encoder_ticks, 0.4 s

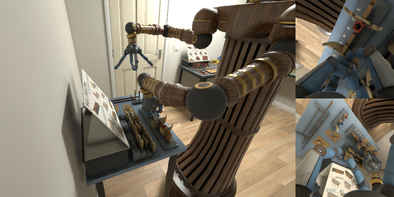R joints 94 92 -85 120 109 -85 -64, 483 -462 317, 0 29 -96, 0 96 29, 26, tips 0 -23 179, 146 0 158, 0 23 179, -143 0 160. L joints 13 79 -104 102 94 -81 -17, 456 -101 92, -31 4 -95, 27 96 -5, 0, tips 0 17 170, -25 0 113, -6 -1 172, 15 0 151. Torso joints 392. Base. Camera 812 544 645, -36 -80 -49, -92 39 4
3116,3092,1075,3418,3285,1078,1322,26,0,-23,179,146,0,158,0,23,179,-143,0,160,2190,2942,866,3210,3112,1125,1857,0,0,17,170,-25,0,113,-6,-1,172,15,0,151,392,0,0,2048

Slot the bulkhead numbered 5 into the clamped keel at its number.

3116,3092,1075,3418,3285,1078,1322,26,0,-23,179,146,0,158,0,23,179,-147,0,156,2191,2941,866,3211,3111,1126,1857,21,0,27,172,-26,0,113,6,-16,182,18,0,149,392,0,0,2048
